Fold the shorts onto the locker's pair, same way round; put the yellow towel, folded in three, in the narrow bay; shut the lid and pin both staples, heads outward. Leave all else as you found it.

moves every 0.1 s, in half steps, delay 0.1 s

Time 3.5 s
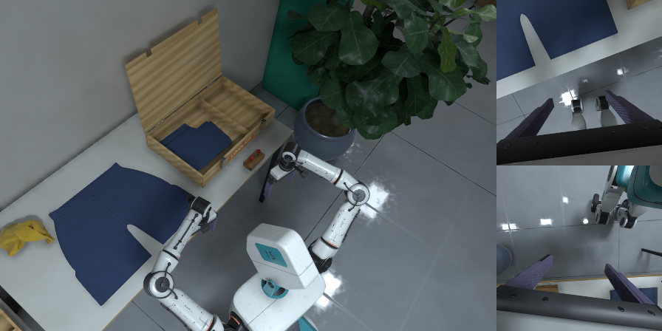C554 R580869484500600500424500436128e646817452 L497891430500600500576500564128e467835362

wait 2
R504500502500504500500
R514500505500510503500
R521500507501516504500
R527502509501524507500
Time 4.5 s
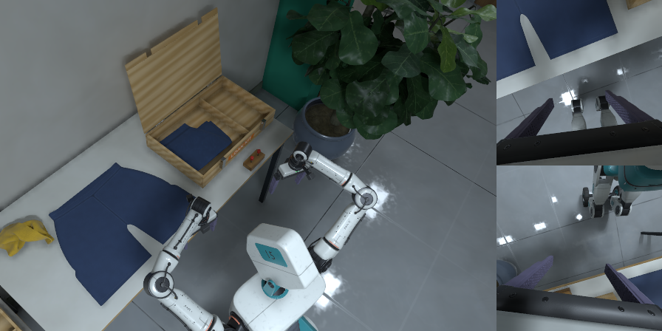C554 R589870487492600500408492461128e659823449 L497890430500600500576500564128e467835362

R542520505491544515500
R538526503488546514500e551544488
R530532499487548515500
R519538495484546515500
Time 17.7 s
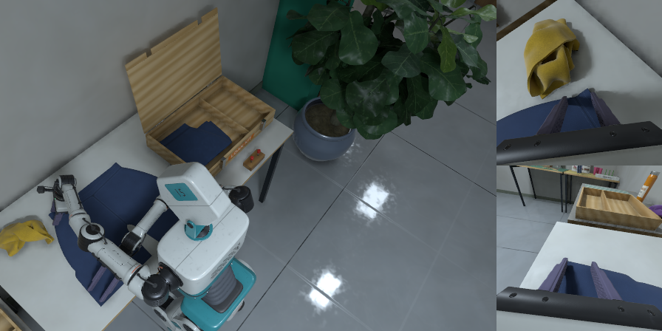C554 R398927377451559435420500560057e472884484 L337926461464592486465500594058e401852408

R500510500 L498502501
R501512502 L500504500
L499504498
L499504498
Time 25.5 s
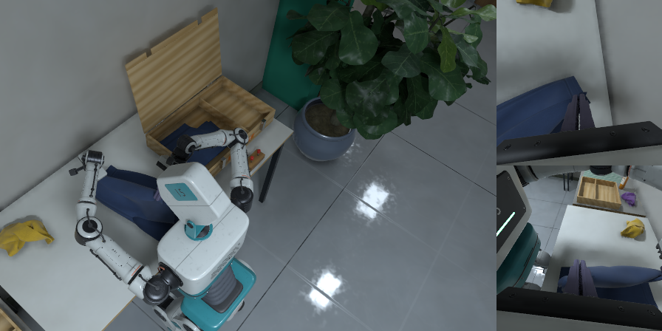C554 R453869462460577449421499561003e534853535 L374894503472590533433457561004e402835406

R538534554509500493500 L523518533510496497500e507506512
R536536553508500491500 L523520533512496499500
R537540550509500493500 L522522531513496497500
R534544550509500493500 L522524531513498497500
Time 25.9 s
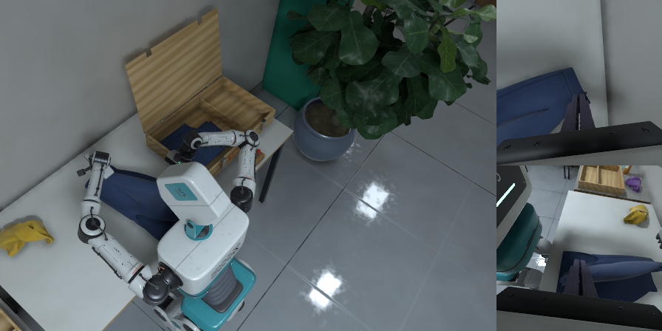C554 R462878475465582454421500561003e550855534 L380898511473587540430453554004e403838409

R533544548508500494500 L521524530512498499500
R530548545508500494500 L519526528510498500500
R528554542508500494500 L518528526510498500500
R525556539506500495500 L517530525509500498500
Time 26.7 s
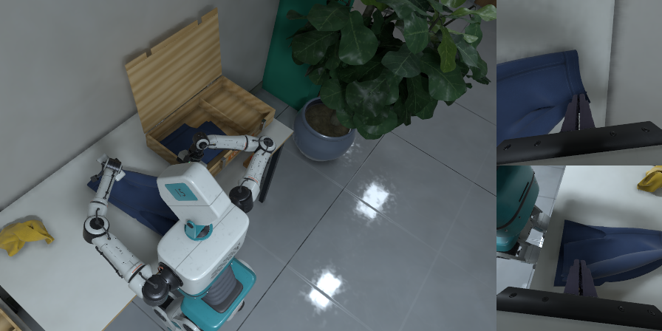C554 R474900493472588462420500560003e565857529 L387910522473582551428447546004e405846413

R511534517 L507518509
R506522511504502499500 L505510506503500500500
R504510505
R503502500500500500500
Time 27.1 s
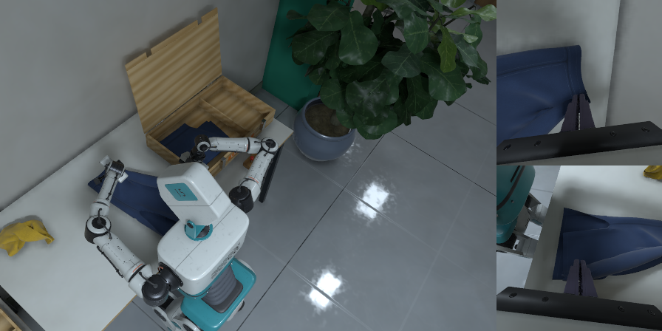C554 R476908497473590465421500561003e568858528 L389915525473580554428446544004e406848414

R500500500 L500500500
hold
R500500500
hold
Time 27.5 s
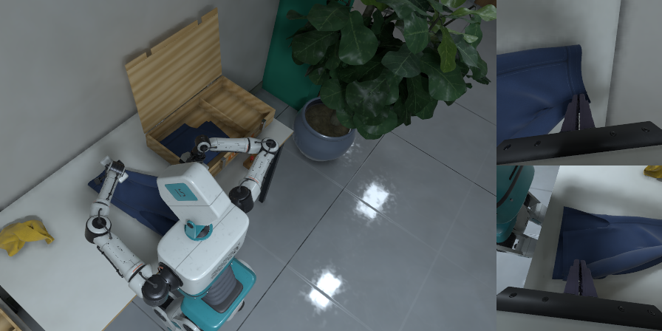C554 R476908497473590465420500561003e569858528 L389915525473580554428446544004e406848414

R496494495 L499496498
R490482487498500501500 L495490494497500502500
R484468477495500504500 L490482490494502502500
R477456467492500506500 L488476484491502502500
R472448461492500506500 L485472481491500505500
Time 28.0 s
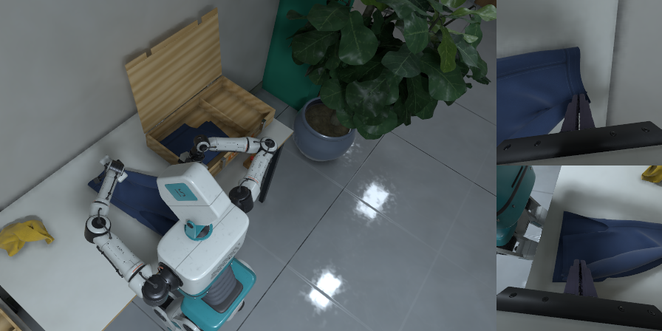C554 R474904494472589463421500561003e566858529 L388913523473581552429447546004e406847414

R472446458492500506500 L485472481491502505500
R472446458491500507500 L485472481490502503500
R472448458489500506500 L484472480490502503500
R471448459491500507500 L486472478491502505500
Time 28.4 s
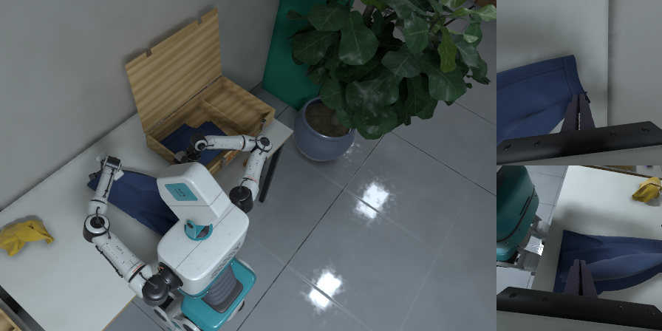C554 R468892485467585458421500561003e559858531 L385907519472584546431448551004e405843413

R471450459491498507500 L483472478489502506500
R471450457491498507500e463488508 L483472478488502504500
R469448458491500507500 L486474478490502503500
R471448459491502507500 L486472478491504502500
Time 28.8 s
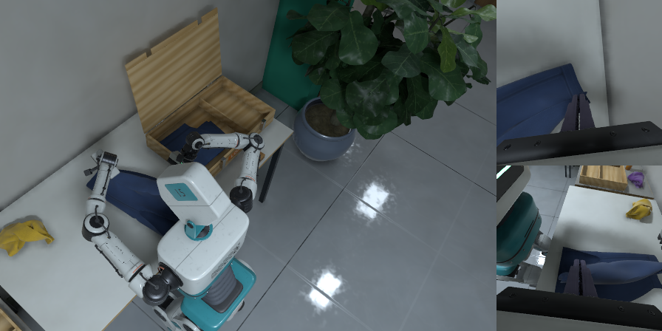C554 R462881476464580452420500560003e550857534 L381900514470587540434451556004e406839412

R474446460491500507500 L486472478490504500500
R474446460491500507500 L486472478488504501500
R475446461491500507500 L486472478488504501500
R474446460491500507500 L486472478488504501500
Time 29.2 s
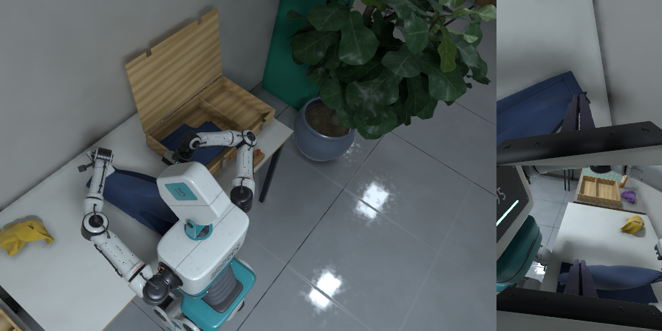C554 R455868465459574446420500561003e538853535 L378893509470589533436455563004e406835411

R471448457491500507500 L484474477488504501500
R469456453491500507500 L481478472488504501500
R466464450489500509500 L477482467486506501500e507484499
R462480446489500509500 L473492463484506502500
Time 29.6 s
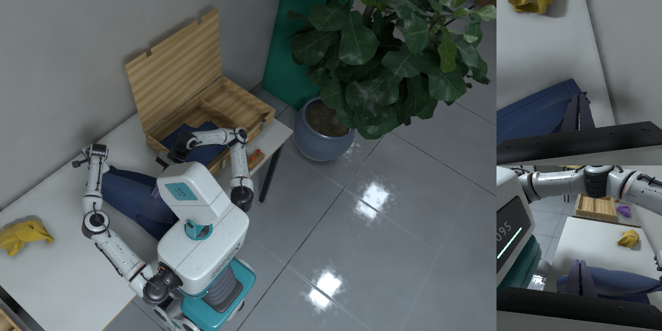C554 R448857456455568441420500560003e528851534 L374888503470592526439461568004e407832411

R462502446491500507500e462500494 L472506458485506504500
R464520447492500506500 L469520453484508505500
R465532452492500506500 L467526455484508505500
R474544464494500505500 L474534464487506503500
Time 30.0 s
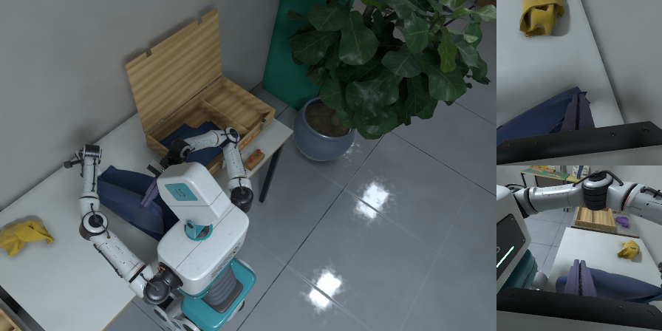C554 R440859443453562437420500560003e519852532 L367890493469593517444468576004e405833408

R488554481495500504500 L483540478491504502500
R502556503 L496538495498500501500
R518554526500500500500 L507532509504498499500
R529550541502500499500 L511524517508496497500
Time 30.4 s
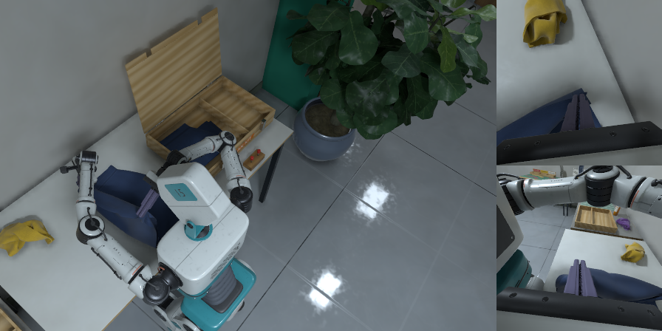C554 R438870441451559435420500560003e523860533 L365898490468594513445470578004e403836407

R533546545503500498500 L513522520510496497500
R533542545 L514522522509496498500
R531542547503500498500 L512520521509496498500e502506509
R531542547503500498500 L513520523508498497500
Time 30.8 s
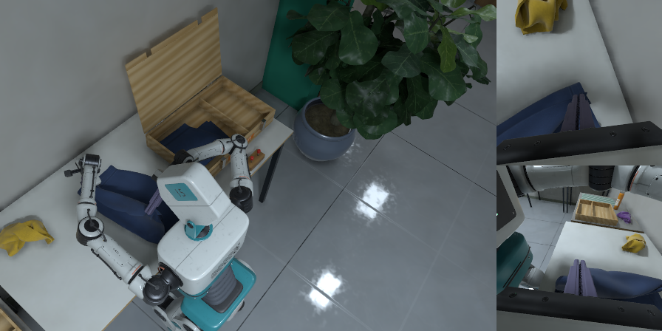C554 R445880451451560436420500561003e539865534 L367904494469593518442466575004e403839408

R532542544 L514520522508498497500
R532544544505500496500 L514520522509496498500
R530546545506500495500 L514520522512496499500
R529548543508500494500 L513522520510494497500
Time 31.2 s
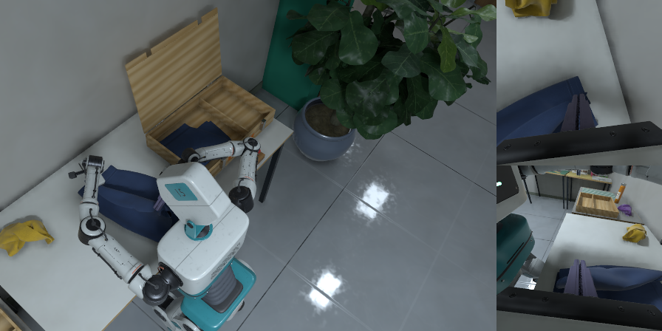C554 R452890461452562438421500561003e553866532 L370908499470593523440463571004e403841409

R529548543508500494500 L513522520512494496500
R530548545508500494500 L514520522512496496500
R530548545508500494500 L513520520512496496500
R529548543507500492500 L514520522512494496500
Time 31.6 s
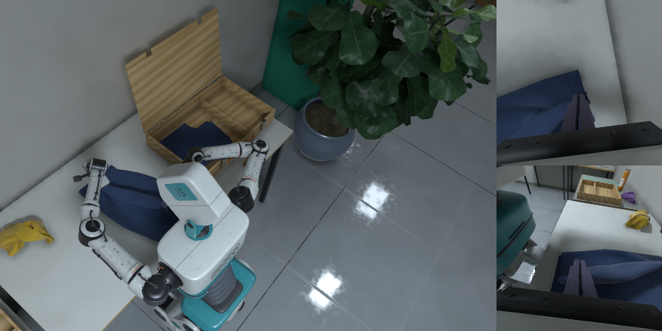C554 R459901471455568442420499561003e562865530 L373913504472591530436459565004e402845409

R529550543507500492500 L513520523513494497500
R528546542508500494500 L513518520510496497500
R524538537506500495500 L511516517509496498500
R518530529505500496500 L508510514507496499500e502500503
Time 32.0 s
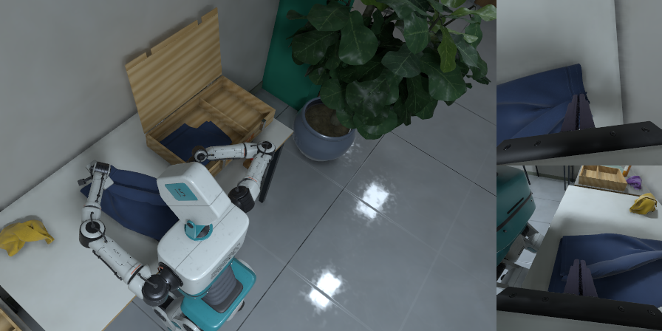C554 R464910480458572445420500561003e567864528 L376917508473589536433456560004e402847409

R513522520505500496500 L507508509504496499500
R507512512 L502504506503498498500
L500502503
hold
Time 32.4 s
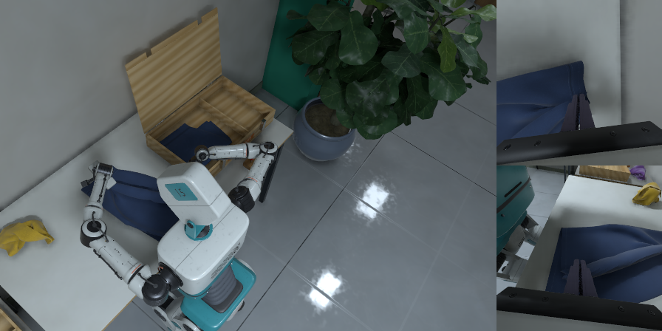C554 R467915485460574447420500561003e569863527 L378919510473588538431455556004e403848410

hold
hold
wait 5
R504504505503500498500 L504504505
R509510511505500496500 L507508509
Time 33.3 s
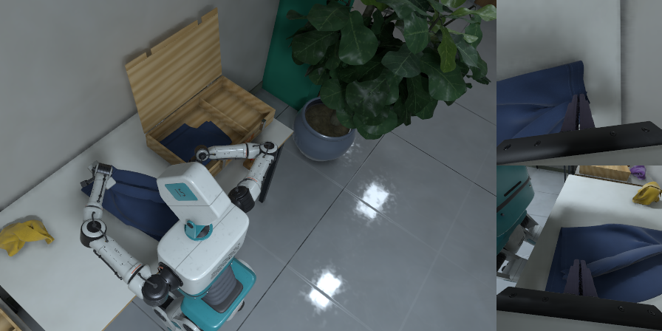C554 R467915485460575447420500561003e569863527 L378919510473588538431455556004e403848410

R514518517506500495500 L512512516503498500500
R516522523509500493500 L515516519
R517522525511500491500 L514516522503498500500
R517522525511500491500 L514516522504498499500
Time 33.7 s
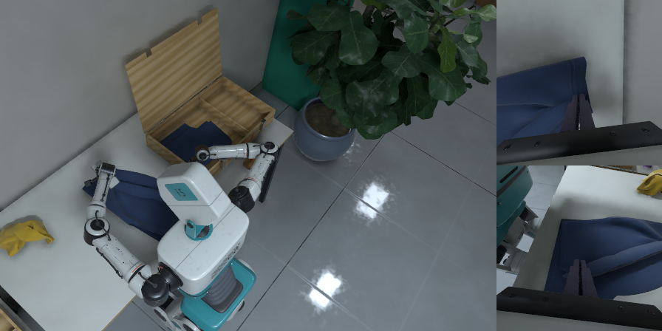C554 R470919489463579452420500560003e570863527 L380922514473588539430454555004e405850413

R516520523511500494500 L515514519504498499500
R513516520508500494500 L512512516
R510512513506500495500 L510508513
R506508508505500496500 L505506509502498499500
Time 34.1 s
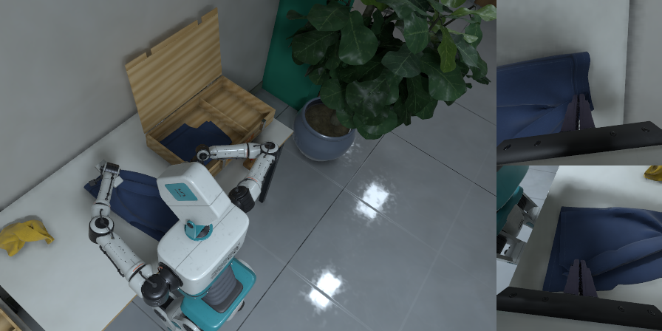C554 R473923494467584457420500560003e570862527 L384925518473587541430453554004e408853417

R504504505
hold
hold
hold
R495494494497500502500 L496496495498500501500
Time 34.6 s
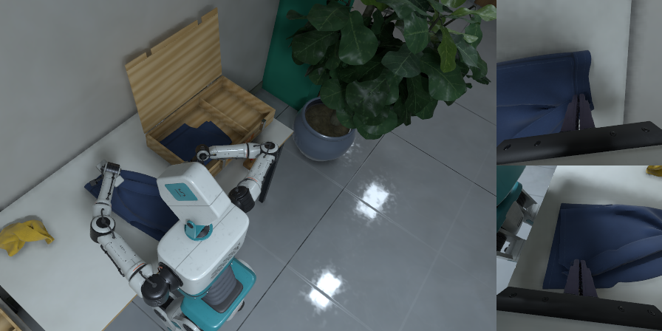C554 R474924494468585458420500560003e570862527 L384925518473587541429454553004e409854417

R492488486494500505500 L491490489497502502500
R487480480491500507500 L488484484495502504500
R483472475486500511500 L484480480492502503500
R481470472484498512500 L483478478492504503500
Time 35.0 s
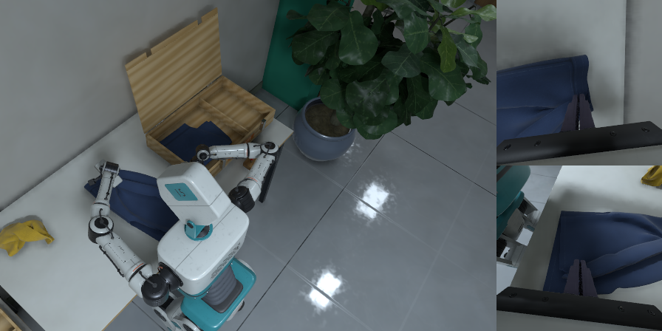C554 R471920490464580452420500560003e570862527 L381922515472588538431454556004e407851415

R481472472486500511500 L483478478492504503500
R481476476486500508500 L485482481494502502500
R485478481489500509500 L488484484494502502500e498484497
R489484486492500506500 L491490489e499482498
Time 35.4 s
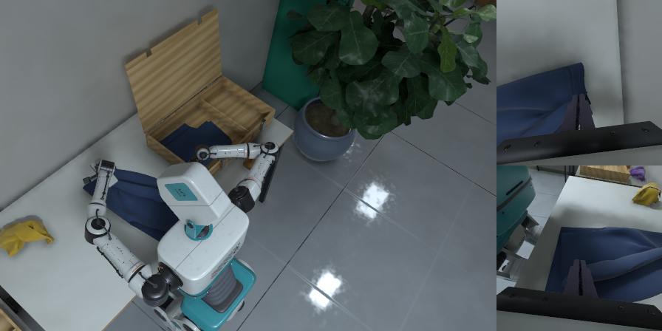C554 R467914485458572444420500560003e570863527 L378918511471589534433456560004e405848413

R494490489494500505500 L494492492e497490500
R496496495e500494500 L496496495498500501500e500498500
R499498498
hold
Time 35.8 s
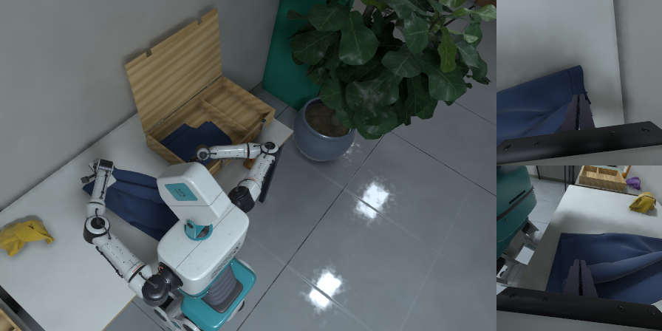C554 R466913483457569442420500560003e570862527 L377917509471590533434456561004e405847413

hold
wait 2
R498486494 L500496500
R494470489498500501500 L500490500498502501500
R490454485 L499484498
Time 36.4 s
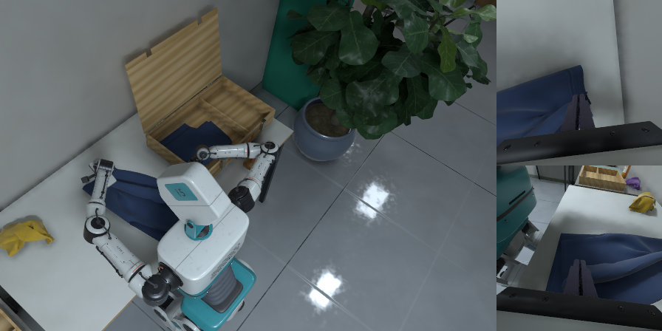C554 R466911483457569442420500560003e570862527 L377917509471590533434456561004e405846413

R487442480498500501500 L499480498497502500500
R486438475497500502500 L498480497
R485436474 L499480496497500500500
R485438474497498502500 L496478495497502502500
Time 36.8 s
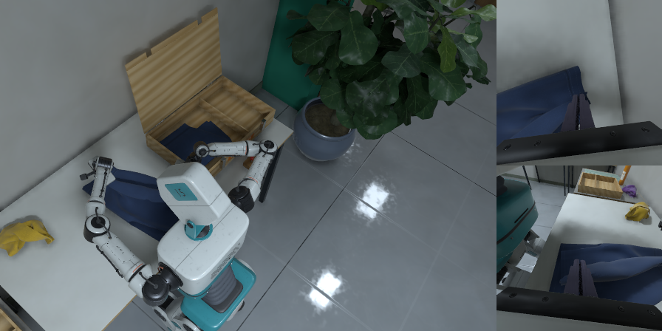C554 R463898478456568441420500560003e566861529 L377912509471590532435457563004e406844413

R483438475 L496478495497502502500
R482438474497500502500 L497480492497502500500
R482440471497500502500 L495478494497502500500
R481440469495500504500 L494478492496502501500
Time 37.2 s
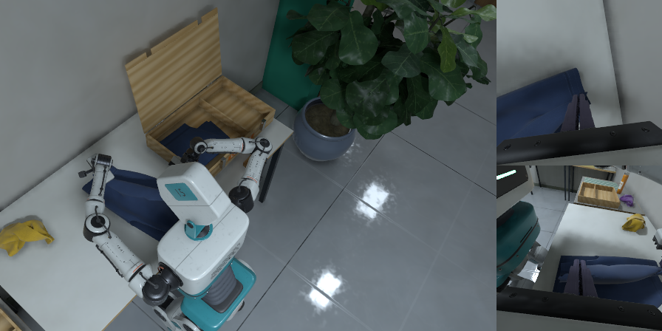C554 R459884472455566440420500560003e558861532 L376908507471591530436458565004e406842413

R479442470 L495478491496502501500
R478442469495500504500e455486510 L494478489496502501500
R477444464495500504500e456480509 L492478486496502501500
R475446461495500504500 L489478483496502501500
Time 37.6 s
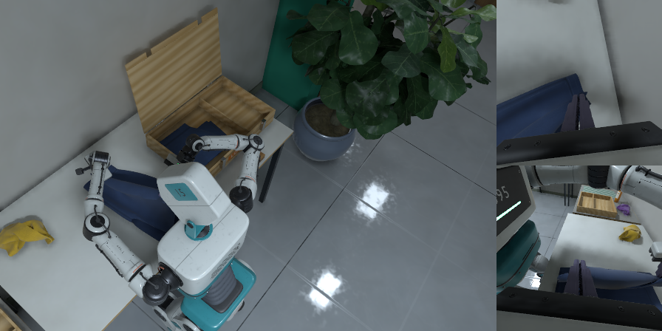C554 R454871465454564438420500560003e548858534 L375903505471592527437460567004e406840412

R472450458495500504500 L488478481496502501500
R470460455494500502500 L485482481494504502500
R467466452494500505500 L484480477492504503500
R464480447494500505500 L481482472491504502500
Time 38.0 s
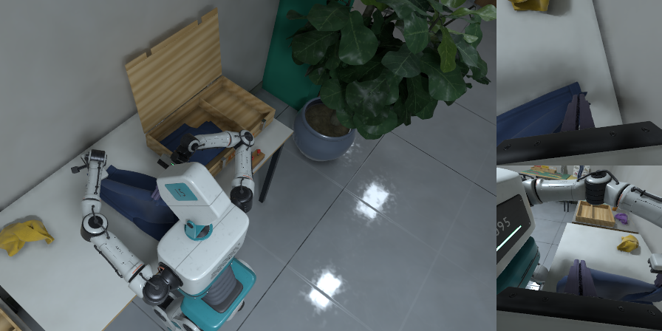C554 R448861455452561436420500560003e534855535 L372898501471592524439462570004e405837410

R462494446494500505500 L478486466490506503500
R462508446494500505500 L473492463485508504500
R465522449494500505500 L475494461484508505500e500486497
R473536463494502505500 L480496468485506504500
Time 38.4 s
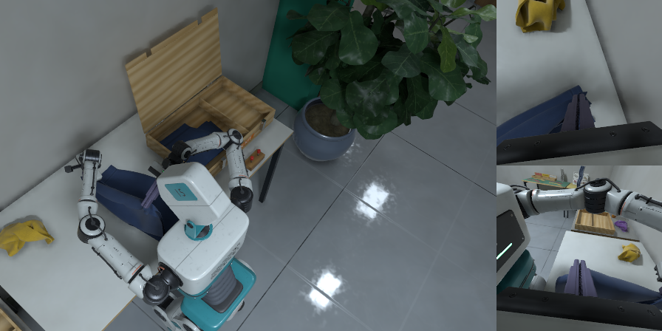C554 R440861443451556434420500560003e522855533 L367895493469594517444468576004e404835408

R487544480495502507500 L486500478490504503500
R506548508498500504500 L498512497496500501500
R523550533 L509520511503496500500
R531546542502500499500 L512524519507496499500
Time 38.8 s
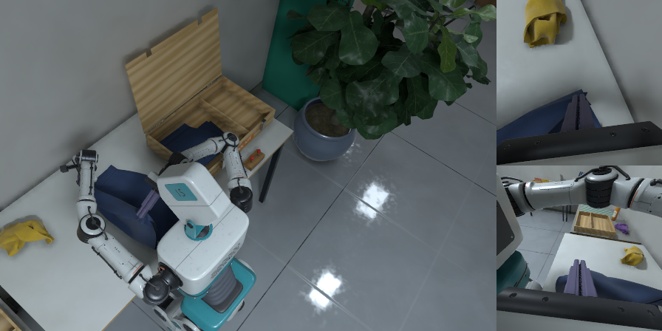C554 R438871441449553433420500560003e528862533 L365897490468594512445471578004e404835409

R533544542 L512526519507496499500
R532542544502500496500 L512526519507496499500
R533540545 L513526520507498499500
R532542544 L512524519507498499500
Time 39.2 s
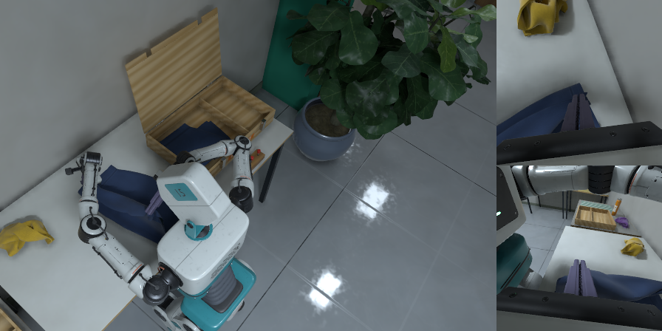C554 R445879450449554433420500561003e540865534 L367902494468593516443468575004e404838409

R532544544502498499500 L510524520506496498500
R532544544503498498500 L510524520508496497500
R529544543505500496500 L512522519509496498500
R528546542505500496500 L514520517509496498500
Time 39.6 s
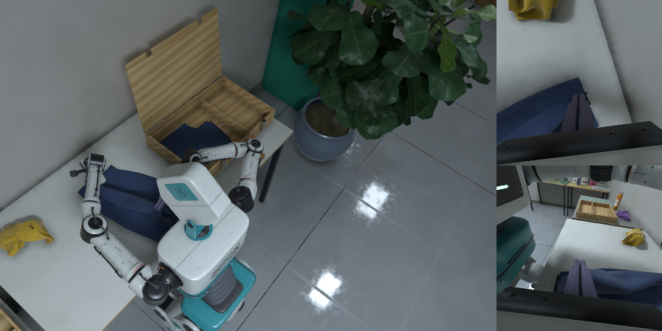C554 R453890461450556434420500560003e557866531 L370908499469593521440464572004e404842411

R531548542505500496500 L513520520509496498500
R531548542505500496500 L513520523508496497500
R529546543506500495500 L514520522509496495500
R529546543506500495500 L513520520510496497500
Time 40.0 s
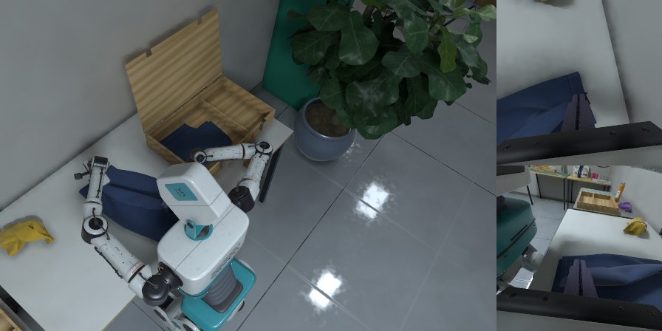C554 R458899469451559435420500560003e564865529 L373912503470592525438461568004e405844412

R529546541505500496500 L510518520509496498500e504506505
R526542536505500496500 L511516517506496498500
R519536531 L510512515506496498500
R513526523503500498500 L507510512506498498500
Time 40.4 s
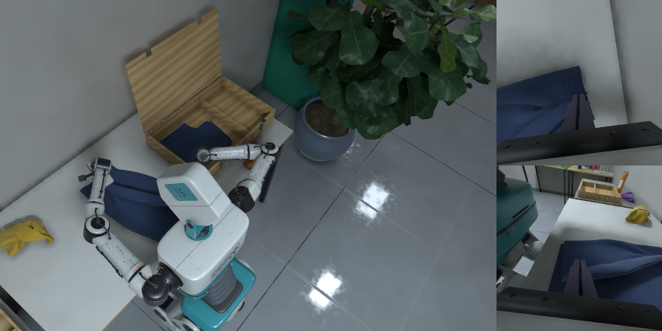C554 R464909478453562438420500560003e571863526 L376916507471591529435459564004e405846413

R511516514503500498500 L505506509
R506508508
L501500502
L500500500
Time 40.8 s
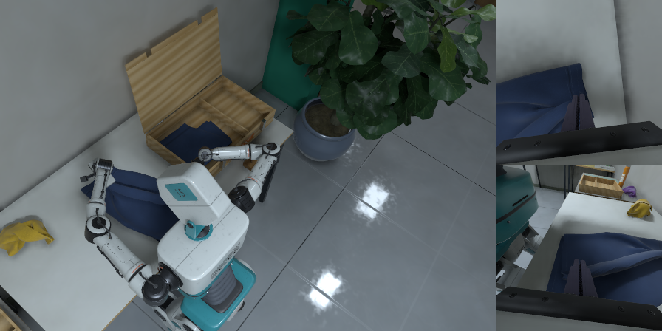C554 R467913482454564439420500560003e573862526 L377918509472591531434458562004e406847414

L500500500500498500500
hold
hold
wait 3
R508500507500500500540 L504500505500500500540
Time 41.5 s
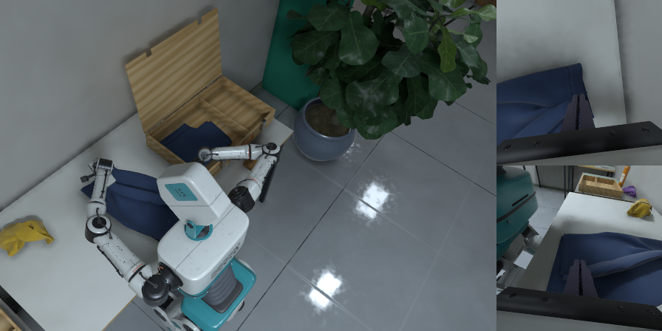C554 R466913482454564439420500560003e573862526 L377918509471591531433458562004e406847414

R515498513500500500540 L510500513500500500540
R522496521500500500540 L516498520500500500540
R525494526500500500540 L519494524500500500540
R527488527500500500540 L518492526501500502540
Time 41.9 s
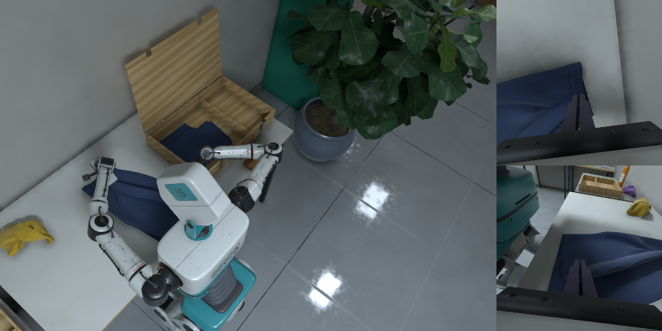C554 R470913486453564439420500560014e577859524 L379917512472591530433458562010e410848418

R523480530500500500540 L521488527501500502540
R519470528499500498532 L523476523500500500532
R516460523 L523464513
R510450515 L521454501
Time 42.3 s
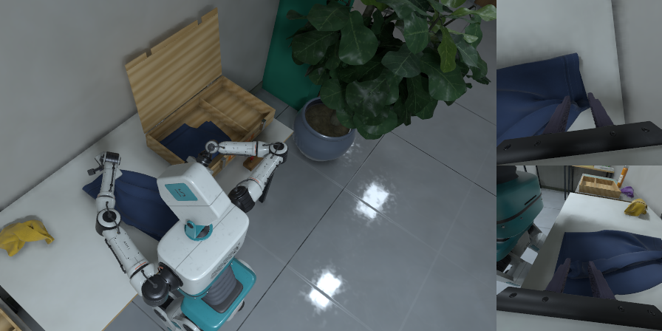C554 R475907492454564439420500561051e581855522 L384913517471591531434458562052e415847422

R503444510 L521448494e493460485
R501446507 L519450488
R498454504 L516456488
R497474500 L509474493
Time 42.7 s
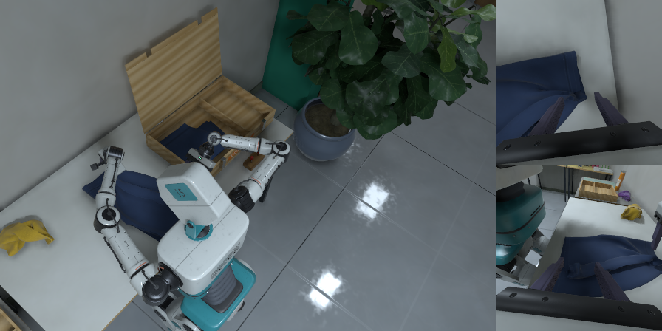C554 R476897494454564439420500561075e581853521 L388903516471591531434458562074e413840420

R499492498
hold
hold
hold
R496500501501506494525 L498500491500506503525
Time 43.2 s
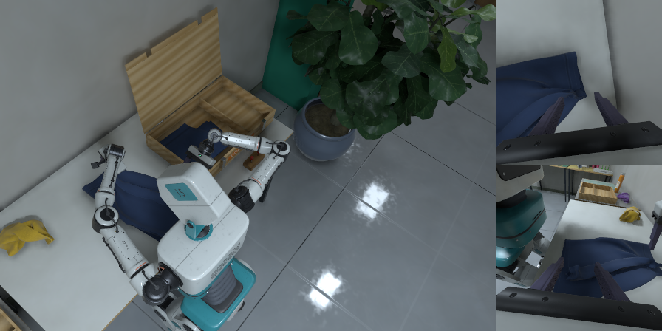C554 R476893494454564439420500560075e581853522 L389900515471591531434458562074e413838419

R494500502500512490500 L498498481498516504500
R490500500500520484500 L494494469497524505500
R488502501498526478500 L494494464495530507500
R486502501497528477500 L496494462496532508500
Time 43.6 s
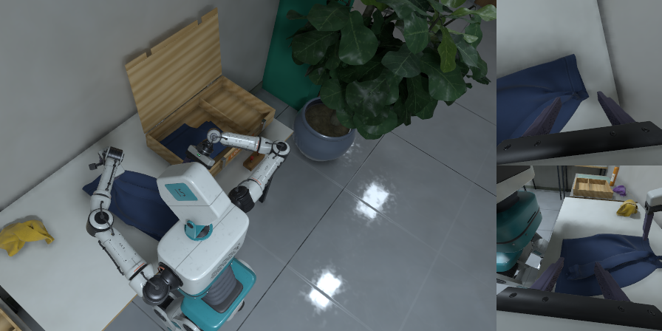C554 R474893494453568444428508569092e579854522 L389899510472590533445457571099e406836411

R486502501499528476500 L498496461495534509500
R486502501500528477500 L498498461493534508500
R484504500498528478500e471508515 L497498464493532508500e476490460
R483504501497528477500e465508517 L500498464493532508500e479490460
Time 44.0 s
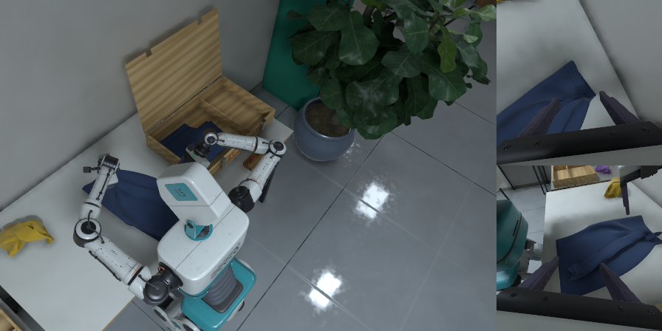C554 R471894494455576453448520583100e574856525 L388898502475590536468457584099e399835401

R483504501497528477500 L500498464493532508500e479496460
R482504499499528476500 L501498466493534508500e481496459
R482504499499528476500 L503498468495534509500
R482506499498528478500 L504500469495532509500
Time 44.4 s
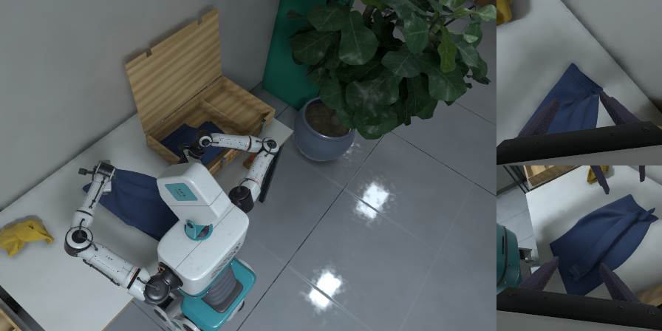C554 R467895494461583461471529591100e564859530 L388898494479590539494459591099e394833392

R482506499498528478500 L505500471493532508500
R482506499499528476500 L506498472493532508500
R480506498499526476500 L507500474495532507500
R479506496498526478500 L510500477495532507500
